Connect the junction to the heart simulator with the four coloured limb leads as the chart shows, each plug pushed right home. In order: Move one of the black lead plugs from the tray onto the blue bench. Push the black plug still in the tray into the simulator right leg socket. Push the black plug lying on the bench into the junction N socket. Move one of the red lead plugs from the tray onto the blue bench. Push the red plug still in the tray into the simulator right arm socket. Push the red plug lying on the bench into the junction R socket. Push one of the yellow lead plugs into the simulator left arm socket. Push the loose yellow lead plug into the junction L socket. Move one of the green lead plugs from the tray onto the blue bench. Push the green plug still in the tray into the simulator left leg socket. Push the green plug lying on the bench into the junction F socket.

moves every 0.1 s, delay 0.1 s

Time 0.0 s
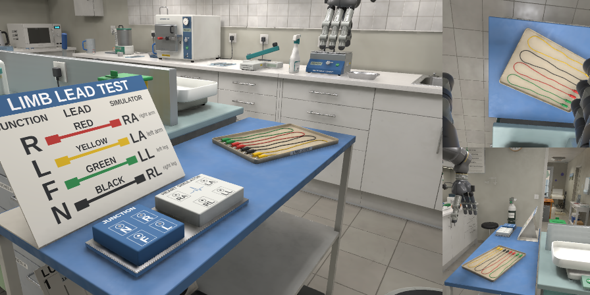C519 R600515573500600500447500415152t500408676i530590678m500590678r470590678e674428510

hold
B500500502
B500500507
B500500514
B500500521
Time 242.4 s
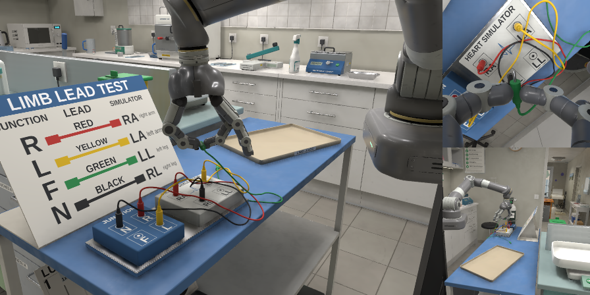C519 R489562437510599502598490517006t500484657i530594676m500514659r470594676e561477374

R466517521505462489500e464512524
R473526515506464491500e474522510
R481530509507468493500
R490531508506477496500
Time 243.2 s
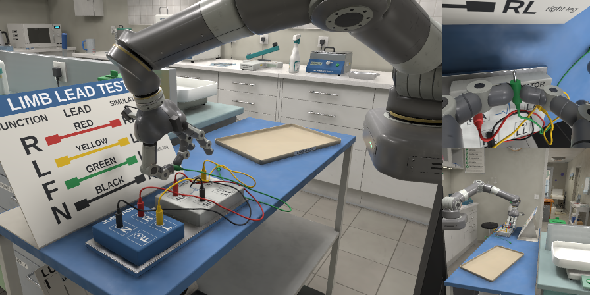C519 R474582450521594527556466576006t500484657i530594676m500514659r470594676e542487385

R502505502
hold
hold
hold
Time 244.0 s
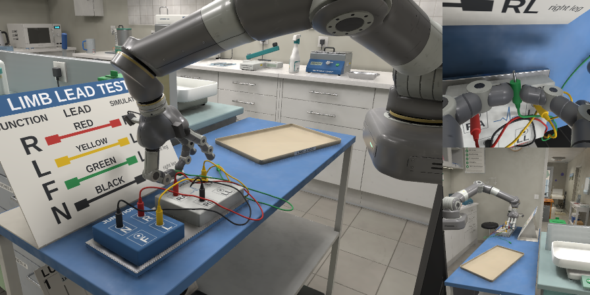C519 R475584450520594527556466575006t500484657i530594676m500514659r470594676e542488384

R503512504
R503513504
R503512504
R503511503
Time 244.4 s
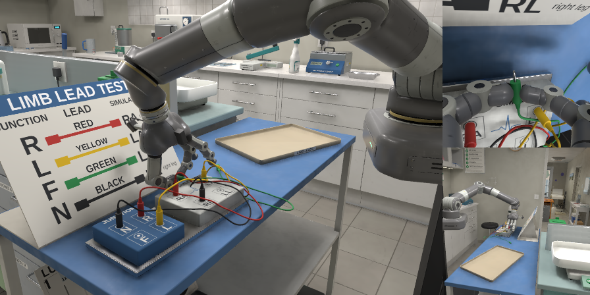C519 R476589452520594527556466575006t500484657i530594676m500514659r470594676e541490384

R503511503
R503509501m500494498
R502505500
R501502500t500504498
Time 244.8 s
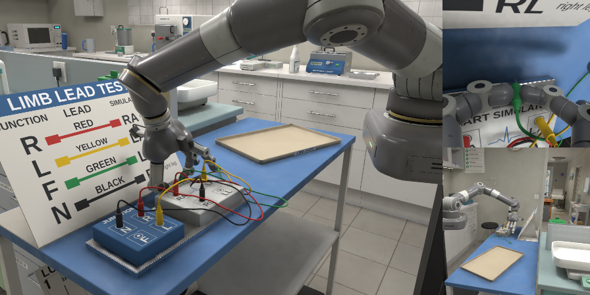C519 R476593453520594527556466575006t500485657i530594676m500514659r470594676e540492384

hold
hold
R501500499
hold
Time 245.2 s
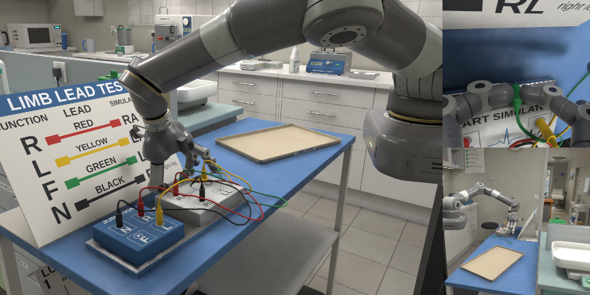C519 R477593453520594527557466575005t500485657i530594676m500513659r470594676e540492384

hold
Rt500508497i500504499m500488494r500504499
Rt500512493i500505498m500481488
Rt500514492i500502500m500479487r500502500
Ri500499501r500498501
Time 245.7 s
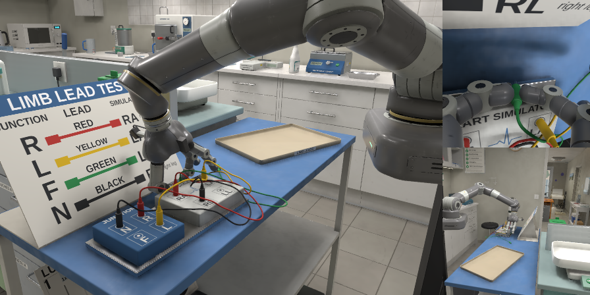C519 R477593453520594527557466575005t500485657i530597675m500514659r470597675e540492384

R500497499t500514492i500497501m500478487
R497492499m500478486
R494483497m500477486r500499500
R492472494t500512493i500498501m500481489r500498501
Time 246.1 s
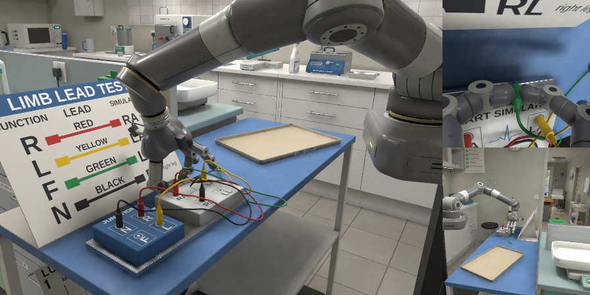C519 R476591453520594527556466575005t500486658i530595676m500514660r470596676e540492384

R491465491t500508496i500496502m500487493r500496502
R491461489t500507496i500498501m500489494r500497501
R492464490t500508495m500487492r500499500
R495471493499501499500t500510494i500501499m500484491r500501499
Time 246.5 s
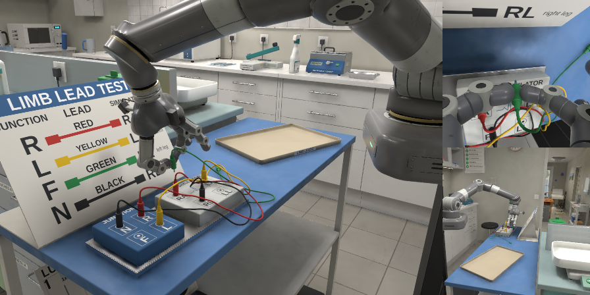C519 R472575448519594528556466575005t500486658i530592677m500514660r470592677e543485386

R502479495498505500500t500511493i500502499m500482489r500502499e502492503
R512488496496511501500t500513493m500480488
R524495495493517502500t500514491m500478486
R535499495490524504500t500511494i500499501m500483490r500500501
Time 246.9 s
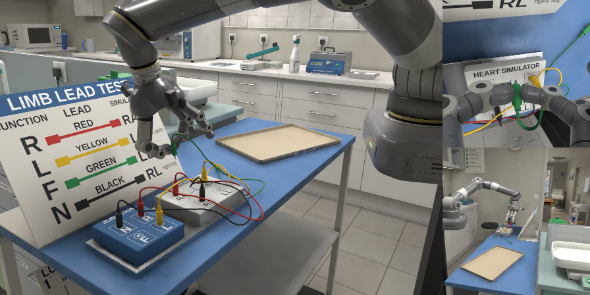C519 R475567445521596521565470570005t500486658i530594676m500514660r470594676e545480386

R541500494489528506500t500508495i500498501m500486492r500499501
R544497493489529507500t500507496i500499501m500488493
R540497493491526507500t500509495m500485492r500499500
R532499495493521506500t500510494i500501500m500483490r500501499e521491490
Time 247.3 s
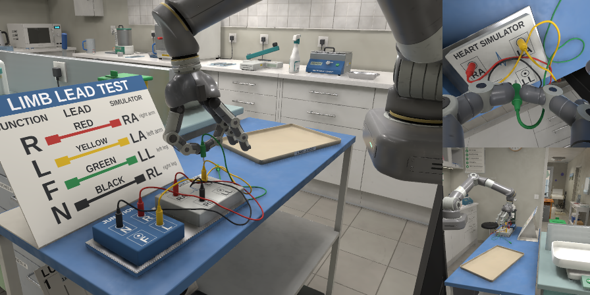C519 R493567442515599497591488540005t500486658i530593677m500514660r470593677e554471384

R521506498496515504500t500512493i500501499m500481489
R511515499498508502500t500513492m500479487
R504522500m500480487
R501525500t500509494i500498501m500485491r500498501
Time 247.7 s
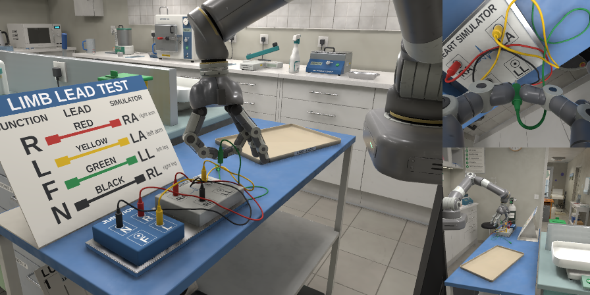C519 R500571441507599489597496522005t500486658i530594676m500514660r470594676e560470380

R500523500t500507496m500489494
R500520500t500508495i500499500m500486492r500499500
R500513500500500500500t500510494i500501500m500484491r500501500
R500506500t500507496i500501500m500489494r500501500
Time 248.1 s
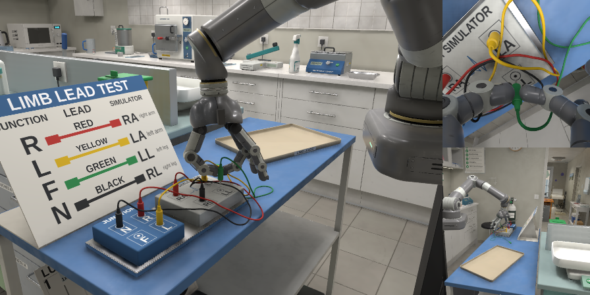C519 R500581441508599489597495522005t500486658i530592677m500514660r470592677e556476379

Ri500501500
hold
hold
R500502500r500501499
R500505500
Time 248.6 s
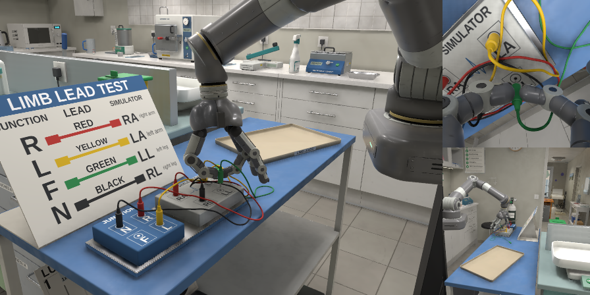C519 R500582441508599489597495522005t500486658i530594677m500514660r470594677e555477379

R500506500
R500505500
R501503501
hold
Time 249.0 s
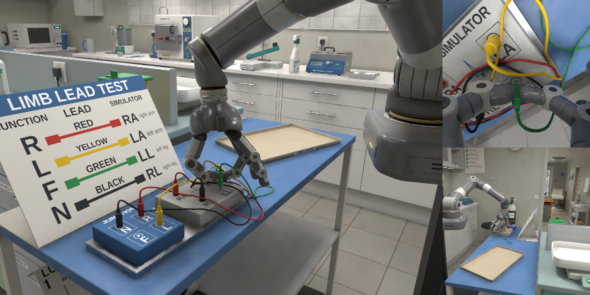C519 R500584441508599489597495522005t500486658i530594677m500514660r470594676e554478379

Rt500509495i500501499m500486492
R500501500t500510494m500484491
Rt500512493m500481488
R500503500t500513492m500479487
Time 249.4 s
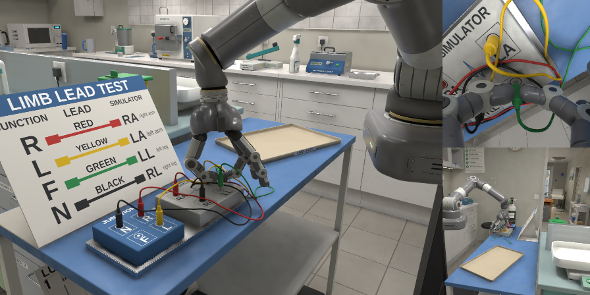C519 R500584441508599489597495522005t500486658i530594676m500514660r470594676e554478379

R500506500t500515491m500477485
R500508500
R500509500
R501509500
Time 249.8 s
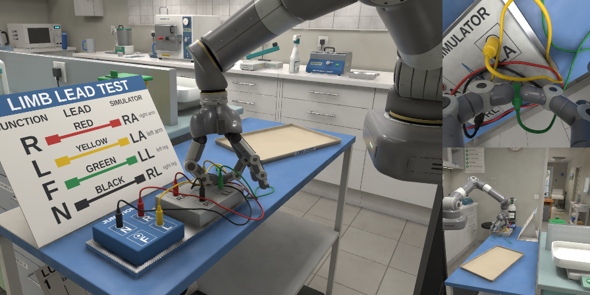C519 R500585441508599489597495522005t500486658i530594676m500514660r470594676e554479379

R501510500
hold
R500505500
hold
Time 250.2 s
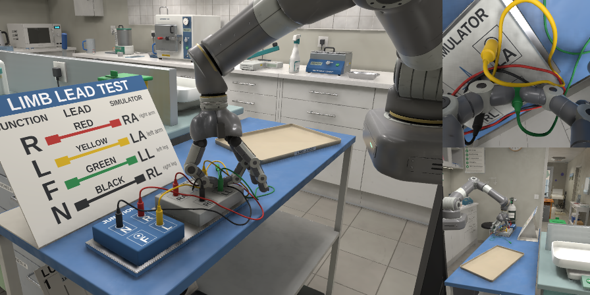C519 R500587441508599489597495522005t500486658i530595676m500514660r470594676e553480379

hold
R501501500t500512492i500503499m500479487r500503499
R501499500t500503496i500513494m500490493r500513494
Rt500493499i500524486m500504498r500524486
R500499500t500489501i500521486m500509500r500521486
Rt500489501i500515489m500511501r500516489
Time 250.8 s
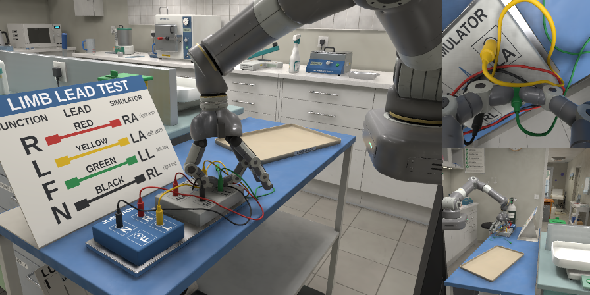C519 R501587441508599489597495522006t500484657i530607670m500513659r470607670e553480379

Rt500493501i500510492m500507502r500510492
Rt500497500i500506495
hold
Rm500499500
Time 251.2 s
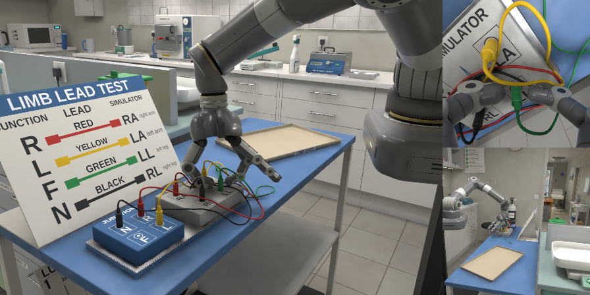C519 R500587441508599489597495522025t500475658i530624657m500523660r470625657e553480379

Rt500501500
R500499500t500502500
R500492501m500499500
R500484503t500501500
R499473505
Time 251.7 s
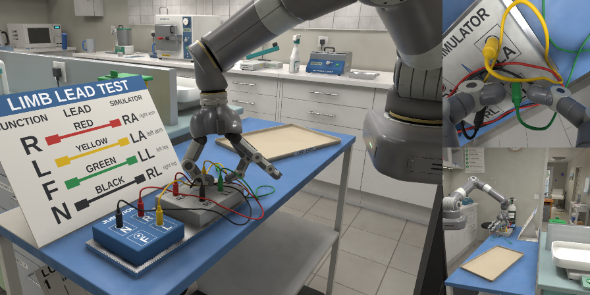C519 R500584441508599489597495522023t500476658i530625657m500522660r470625657e554479379

R499466508
R502468518500502500500
R504475531501503501500
R505486545502505501500e485494517
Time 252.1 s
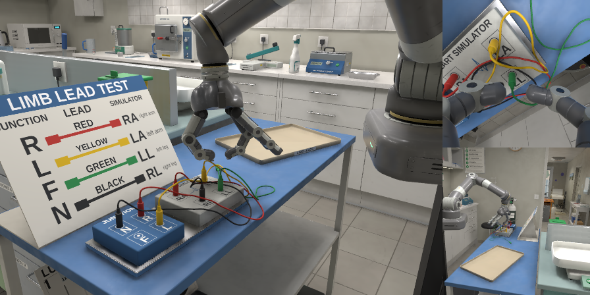C519 R501572445507599489598495521022t500476658i530625657m500522660r470625657e556470383

R506496554503507501500
R503508557504508501500
R499518557504509501500
R495523556505509501500
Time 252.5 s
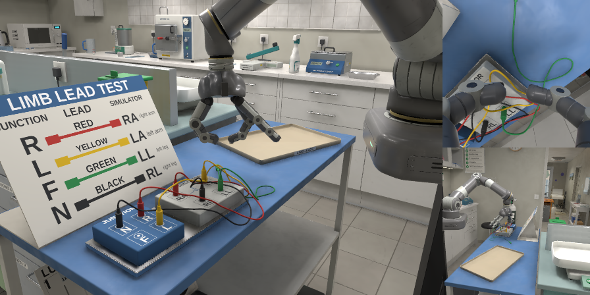C519 R502571471504600493599497510022t500476658i530625657m500522660r470625657e547470392

R493524553505509502500
R492526544504508502500
R493527534504506502500
R496524519503503501500
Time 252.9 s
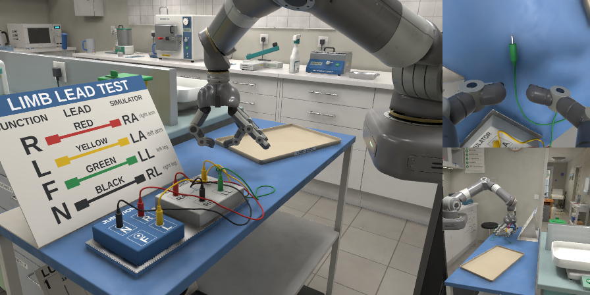C519 R499582493502600498600498497022t500476658i530625657m500522660r470625657e531480405

R499518507
R500511500
hold
R500500500
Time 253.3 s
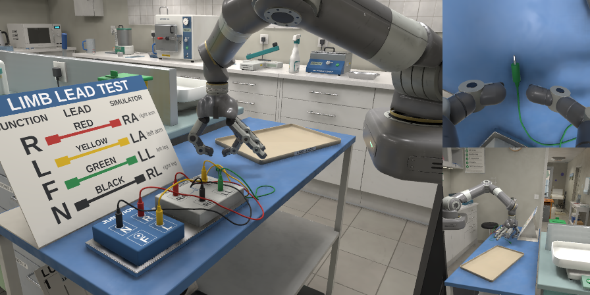C519 R498589496502600500600498495022t500476658i530625657m500522660r470625657e527486408

R500500500500501500500
hold
hold
R500508500
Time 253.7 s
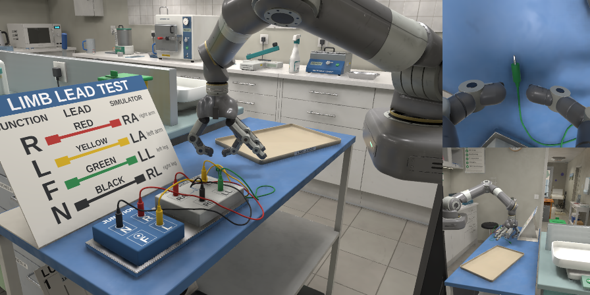C519 R498589496502600500600498494022t500476658i530625657m500522660r470625657e527486408

R501517501e495514500
R501521501500501500500
R501521500
R500517500
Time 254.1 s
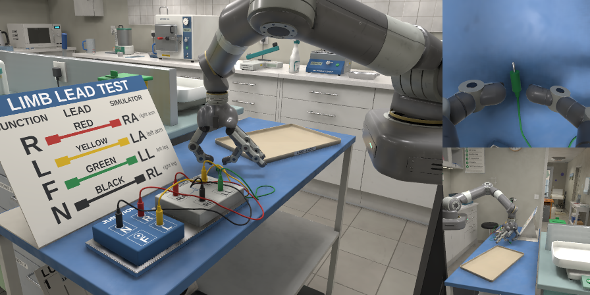C519 R499596496502600500600498494022t500476658i530625657m500522660r470625657e525491408

R500511500
R500505500
R501502500
hold
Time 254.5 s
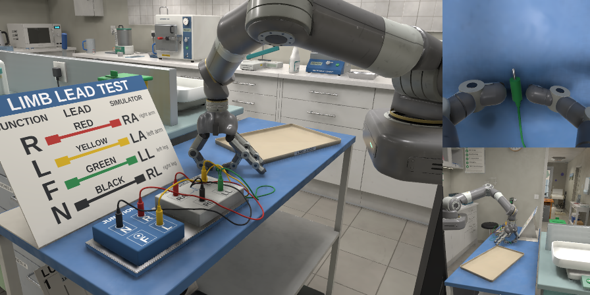C519 R499600496501600500600499494022t500476657i530625657m500521660r470625657e524494409

hold
Rt500504500m500495500
hold
Rm500495500
Rt500503501m500495501
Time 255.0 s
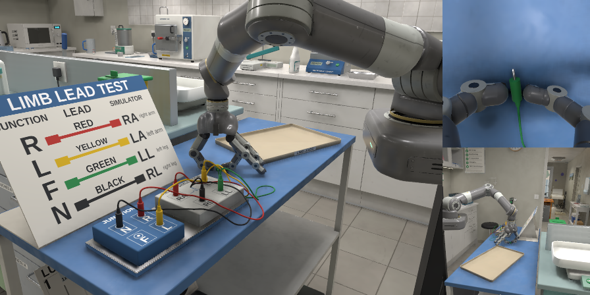C519 R499600496501600500600499494015t500479657i530625657m500517660r470625657e524494409

Rt500503501
Rt500503501m500495501
Rt500504500m500495500
Rt500499500m500499499
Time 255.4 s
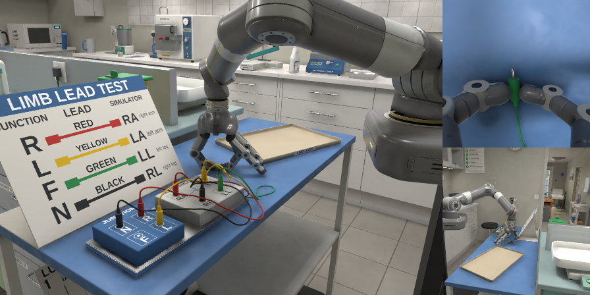C519 R499600496501600500600499494009t500482658i530625657m500513660r470625657e524494409

Rt500501499i500497502m500497498r500498502
Rt500502498i500493506m500494496r500494505
Rt500503498i500493506m500493496r500491508
Rt500504499i500492506m500493497r500492507
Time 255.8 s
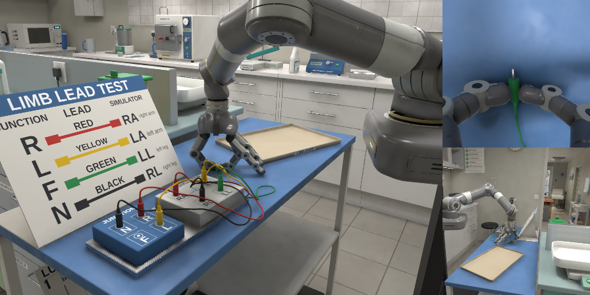C519 R499600496501600500600499494007t500482657i530620660m500512659r470621660e524494409

Ri500492506r500492506
Ri500492506r500491507
Rt500504499i500492505m500493497r500491506
R499498500i500492505
